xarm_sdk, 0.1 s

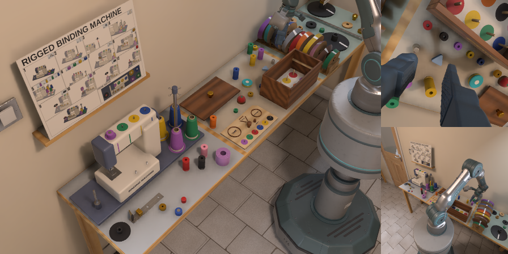R 559 15 156, -12 23 -96, -55 79 26, 36. Base. Camera -614 1219 1341, 58 -35 -74, -52 -85 0
arm.set_servo_cartesian([559.2, 15.1, 156.1, 164.8, 1.8, -145.4])
arm.set_gripper_position(342)
base.move(0.0, 0.0, 0.0)

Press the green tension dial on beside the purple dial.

arm.set_servo_cartesian([558.7, 15.5, 156.3, 164.9, 1.8, -145.4])
base.move(2.9, -10.3, 0.0)
